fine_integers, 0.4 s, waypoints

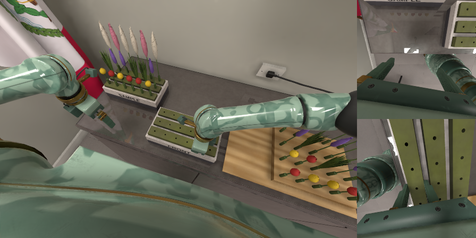R 323 8 92, 1 5 -100, 100 0 1, 38. L 277 373 203, 6 -1 -100, -24 -97 0, 110. Base. Camera 114 21 640, 48 16 -86, 31 -95 0
32345,840,9187,-21997,-21961,-644,3791,27661,37317,20253,31096,-3833,1035,11000,0,0,0

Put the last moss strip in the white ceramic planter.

32385,913,8567,-22037,-22189,-274,2978,27638,37326,20258,31095,-3833,1040,11000,16,4,2
